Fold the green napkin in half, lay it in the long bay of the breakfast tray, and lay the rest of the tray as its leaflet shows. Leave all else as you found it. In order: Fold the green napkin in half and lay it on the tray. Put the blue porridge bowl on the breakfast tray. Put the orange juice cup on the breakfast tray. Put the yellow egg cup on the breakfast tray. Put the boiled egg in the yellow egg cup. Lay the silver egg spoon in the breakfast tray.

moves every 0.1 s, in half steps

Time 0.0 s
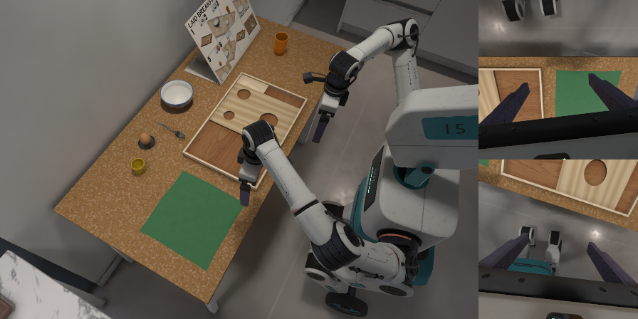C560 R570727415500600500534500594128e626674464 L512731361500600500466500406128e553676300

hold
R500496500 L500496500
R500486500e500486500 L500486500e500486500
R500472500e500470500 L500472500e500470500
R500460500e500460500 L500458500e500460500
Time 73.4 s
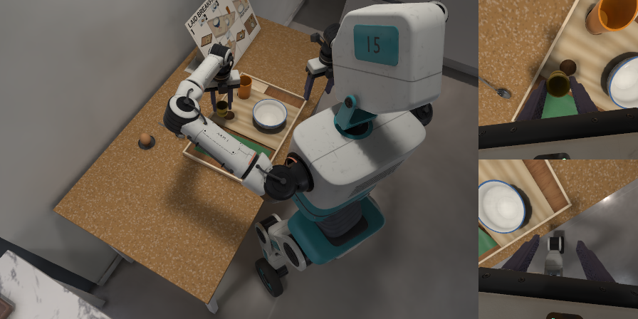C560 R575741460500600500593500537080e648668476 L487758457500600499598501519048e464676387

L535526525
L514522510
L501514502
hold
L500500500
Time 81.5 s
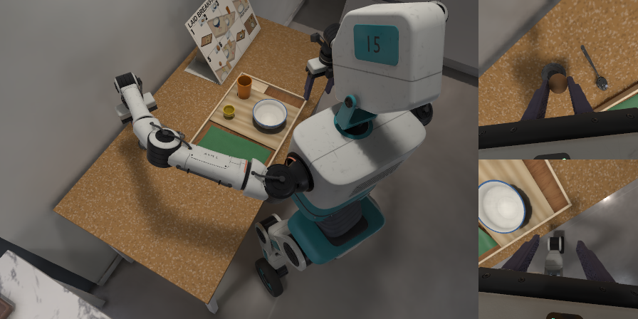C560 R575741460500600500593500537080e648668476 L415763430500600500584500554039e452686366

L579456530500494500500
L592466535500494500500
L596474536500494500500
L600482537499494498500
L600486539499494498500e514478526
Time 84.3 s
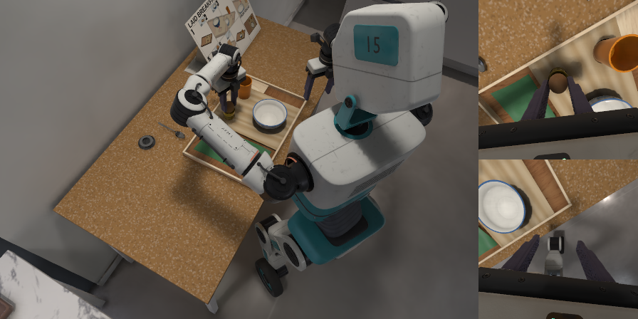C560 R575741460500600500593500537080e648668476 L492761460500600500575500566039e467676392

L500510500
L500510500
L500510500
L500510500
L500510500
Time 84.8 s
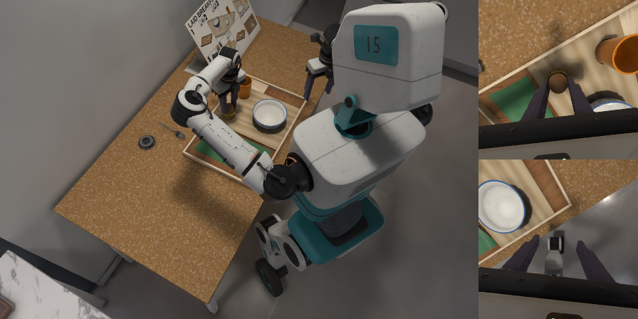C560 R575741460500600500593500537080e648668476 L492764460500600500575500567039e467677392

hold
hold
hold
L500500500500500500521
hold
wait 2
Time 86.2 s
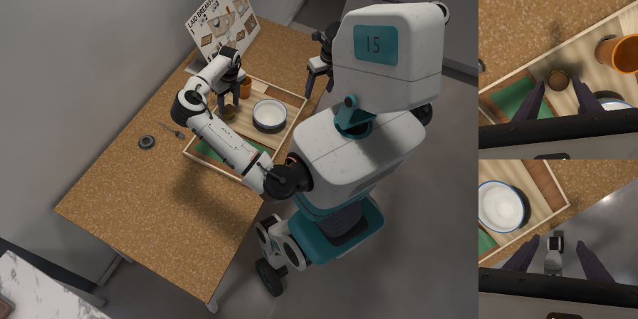C560 R576740461500600500593500537080e650668475 L492762460500600500575500566060e467677392

R556488532 L495448497500498500464
R574494543e578522476 L475450492500496500500
R583500547e584528469 L452460486500494500500
R576504543 L427470478500492500500
R565510537 L410480474498488500500
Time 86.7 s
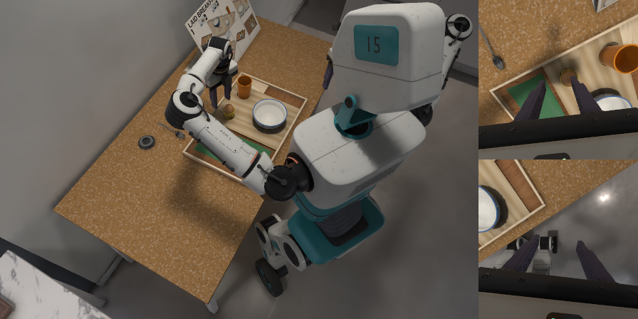C560 R595738472499600499593501537080e670675469 L482751457500600501572500570043e464671385

R544516523 L400488471498488500500
R522518512 L400496471500488500500
R507512504502500499500 L400502469500488500500
L400506469500488500500
L400512471500488502500
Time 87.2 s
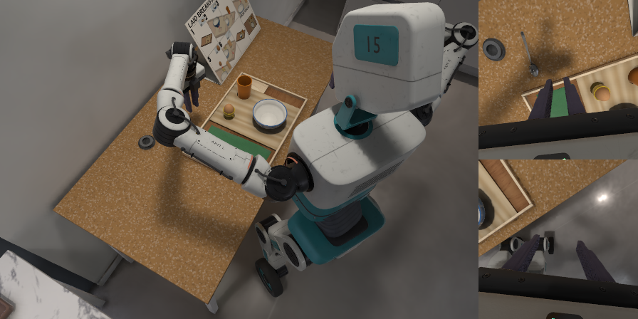C560 R601741476500600500593500537080e676680466 L455750449501600500563499578024e457675374

L404518472500488502500
L415530475500488500500e491516487
L433536479500490500500
L460532488
L483526496500498502500
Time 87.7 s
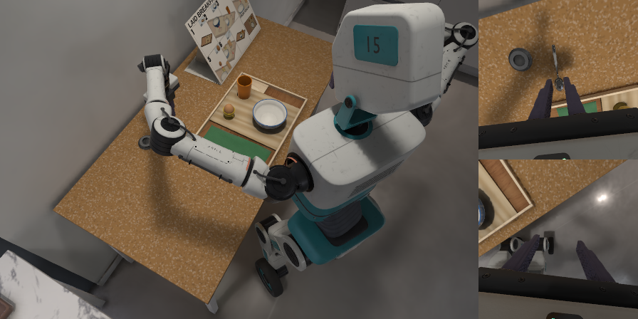C560 R601741476500600500593500537080e675680466 L435757442501600500556499583024e454680371

L496514501
L500504500
hold
hold
L500512502
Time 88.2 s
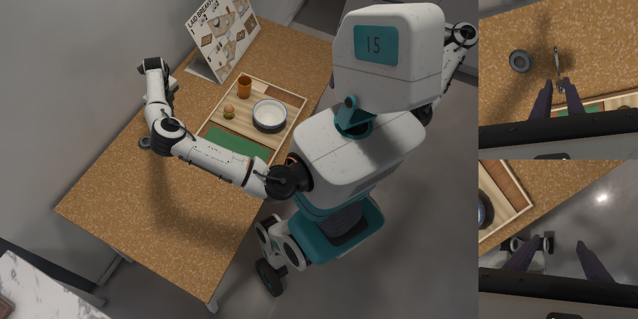C560 R601741476500600500593500537080e675680466 L434759442500600500556500583024e454681371

L500526502
L501548502502502500500
L501564502
L500566500
L500556502
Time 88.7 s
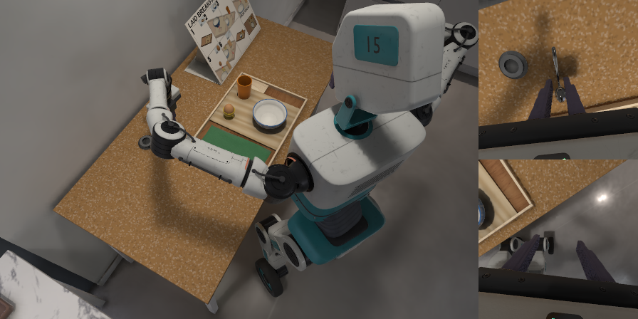C560 R601741476500600500593500537080e675680466 L434770443500600500556500583024e454686372

L500542502
L500528500
L500514500
hold
hold
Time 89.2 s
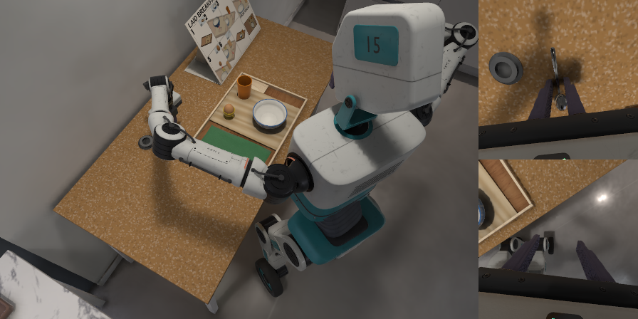C560 R601741476500600500593500537080e675680466 L434779443500600501556499583024e454690373

L500500500500500502476
hold
hold
hold
hold
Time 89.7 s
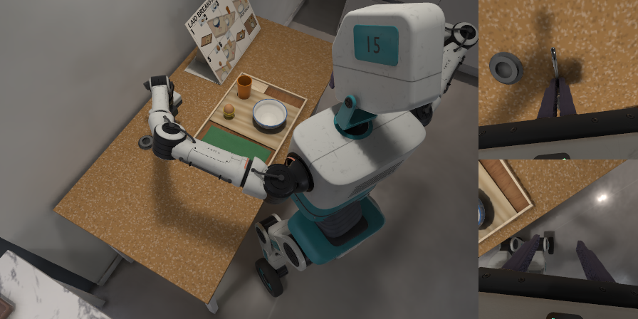C560 R601741476500600500593500537080e675680466 L434779443499600500556500583005e454689373

hold
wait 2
L500488500
L500472500
L504448501500508500500
L511428505500520498500
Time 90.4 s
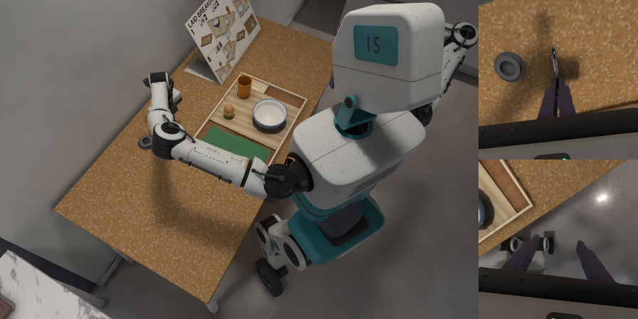C560 R601741476500600500593500537080e675680466 L435773443499600501558500581005e454687372

L528418511499538498500
L548418516498552500500e511456505
L562428523500560500500e512462509
L574440526500562500500e513472515
L581452530500562500500e515478522
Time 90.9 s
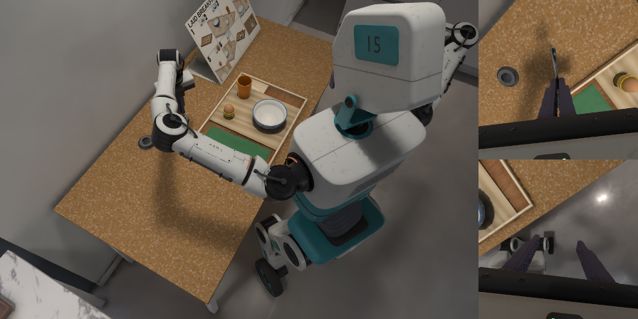C560 R601741476500600500593500537080e675679466 L448753448500600501589500545005e456677373

L585460531500562500500e518480527
L589468532499562498500e521484530
L590474535500562498500
L591480533500562500500
L593484533500562500500
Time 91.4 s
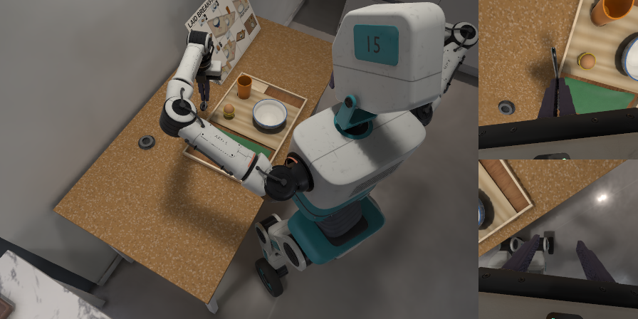C560 R601741476500600500593500537080e675679466 L472744457500600501599500487005e462673382

L592488535500560498500
L592492535500560498500
L593496533500562498500
L595500534500562500500
L594504535500562500500e550500549
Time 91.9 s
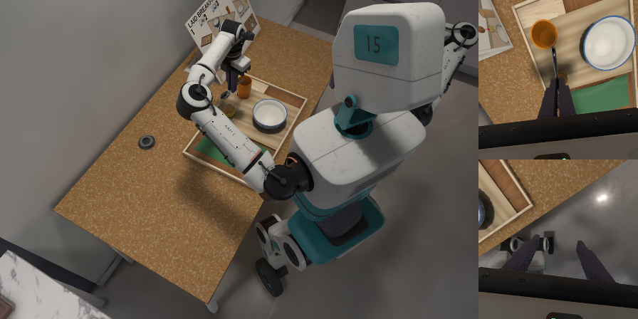C560 R601741476500600500593500537080e675679466 L498742467501600500576499434005e472673396

L592506535500562500500
L592510535502562499500
L593514533502562499500
L591520533500560498500
L590524535500560500500
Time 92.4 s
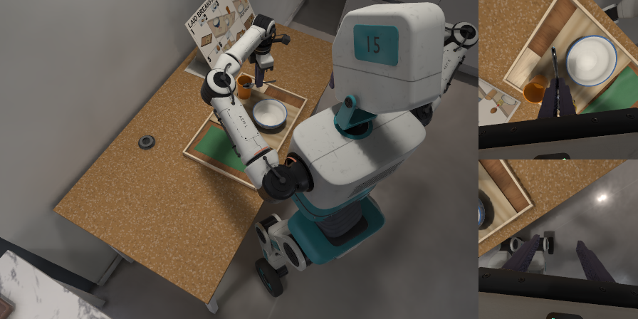C560 R601741476500600500593500537080e675679467 L523745476502600499526499404005e488676410

L586534534502562500500
L583540531502562499500
L578552527502562499500
L568562525502560500500
L551570519502550500500
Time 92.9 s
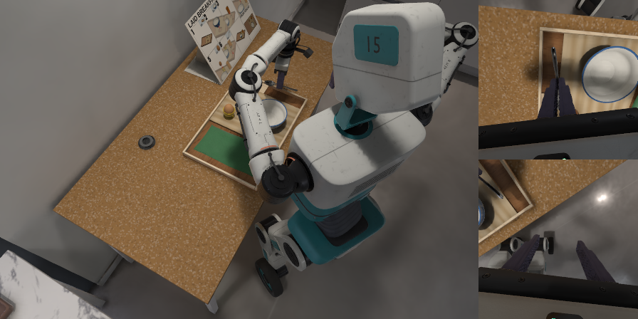C560 R601741476500600500593500537080e675679466 L545758485501600499469499405005e507686420

L532570512502536500500
L515556506502518499500
L505536503500506498500
L500516500500502500500
hold
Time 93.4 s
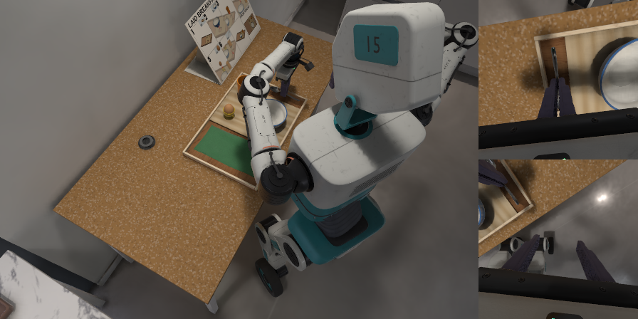C560 R601741476500600500593500537080e675679466 L549771486502600499453500412005e512694422

hold
hold
L500500502
L501504502
L502510500
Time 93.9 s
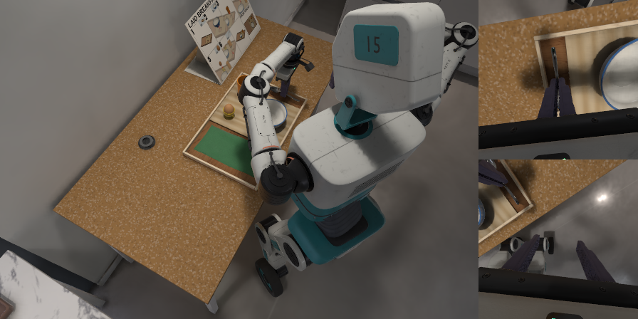C560 R601741476500600500593500537080e675679466 L549771487501600499453500412005e512694422

L500512500
L500510500
L500510500
L500510500
L500512500
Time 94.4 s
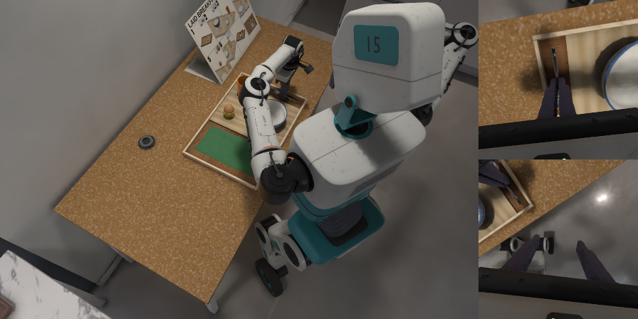C560 R601741476500600500593500537080e675679466 L549774487501600499453500412005e512696422

L500512500
L500510500
L500508500
L500506500
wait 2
L500502500500500500512
hold
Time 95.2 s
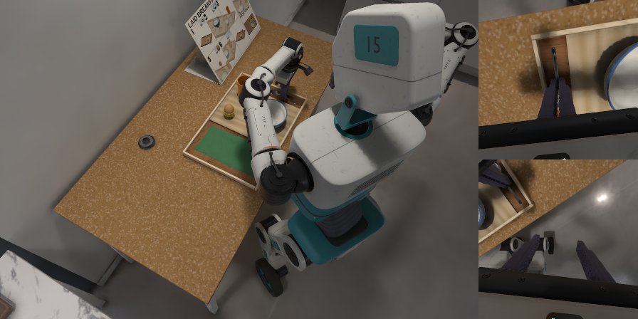C560 R601741476500600500593500537080e675679466 L549776487501600499453500412005e513697422

hold
hold
hold
hold
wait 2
L500486500
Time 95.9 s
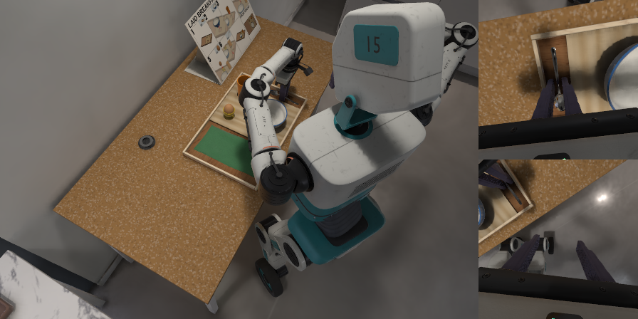C560 R601741476500600500593500537080e675679466 L549776487501600499453500412017e513697422

L498468500500500500503
L495442497
L490422489500500500512
L480408479
L474404471500500500520
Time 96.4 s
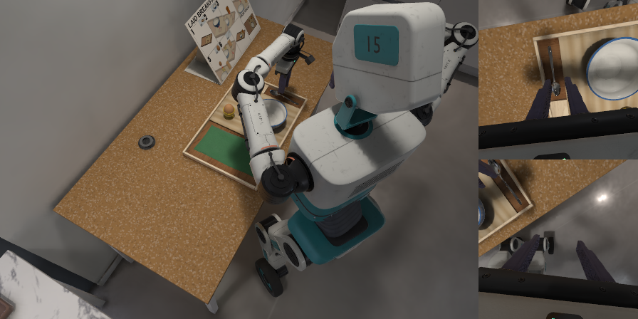C560 R601741476500600500593500537080e675679466 L546757483501600500453501412037e507688420

L473408469e458440477
L475418469498500500503e466446477
L481440477
L487464485
L494484492
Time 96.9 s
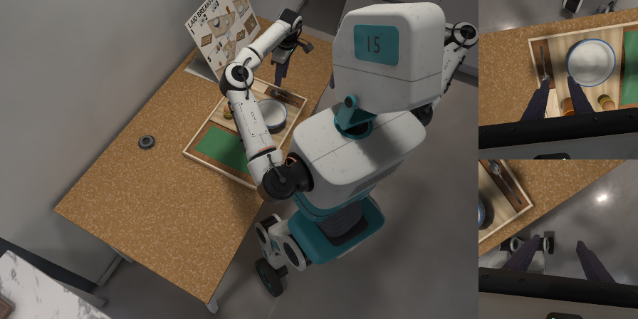C560 R601741476500600500593500537080e675679466 L541740477501600500453501412040e498676415

L499494498
hold
hold
hold
hold
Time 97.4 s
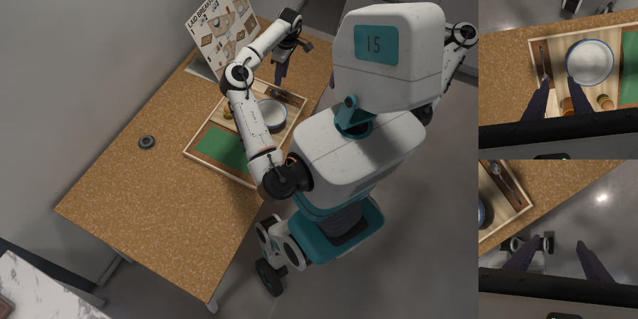C560 R601741476500600500593500537080e675679466 L541740477501600499453500412040e498675415

hold
hold
hold
hold
hold
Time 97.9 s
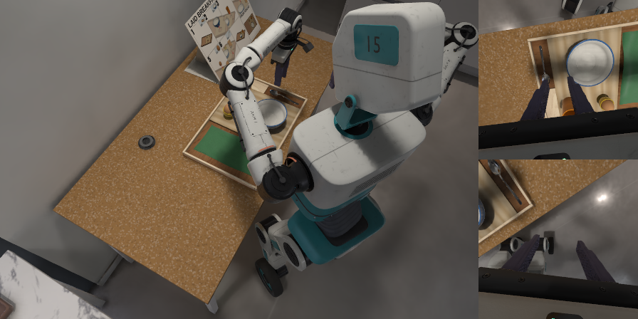C560 R601741476500600500593500537080e675679466 L541740477501600499453500412040e498675415

done
